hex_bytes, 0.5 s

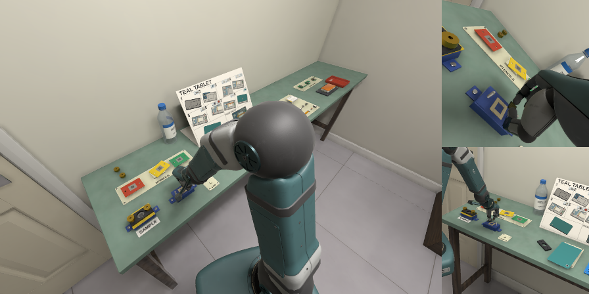R -156 641 417, 2 100 8, -70 -4 71, 4, tips 18 33 107, 19 58 108, 6 45 64. Base. Camera 693, 0 70 71, 100 0 0

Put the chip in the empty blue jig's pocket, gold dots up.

84980B8BC7FC8027D7FFF800800800800800800800800800800800800
